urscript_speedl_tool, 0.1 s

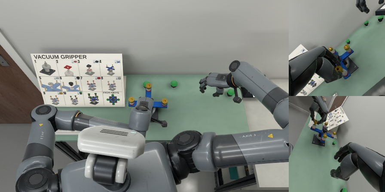R 293 929 489, 0 100 1, -86 -1 50, 36, tips 17 21 123, 26 73 125, 6 73 125, -13 40 67. L 17 966 401, 1 100 -1, -12 -1 -99, 18, tips 16 -27 123, 25 -61 125, 6 -62 125, -14 -43 57. Camera 1141, 0 89 45, 100 0 0

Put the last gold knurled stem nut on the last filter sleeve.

speedl(in_tool([0.000, 0.000, 0.000, 0.00, 0.00, 0.00]), a=5) # right
rq_move(160) # right
set_thumb([0.000, 0.000, 0.000]) # right
set_index([0.000, 0.000, 0.000]) # right
set_middle([0.000, 0.000, 0.000]) # right
set_ring([0.000, 0.000, 0.000]) # right
speedl(in_tool([0.000, 0.001, 0.049, 0.00, 0.00, 0.00]), a=5) # left
rq_move(247) # left
set_thumb([0.000, 0.000, 0.000]) # left
set_index([0.000, 0.000, 0.000]) # left
set_middle([0.000, 0.000, 0.000]) # left
set_ring([0.000, 0.000, 0.000]) # left
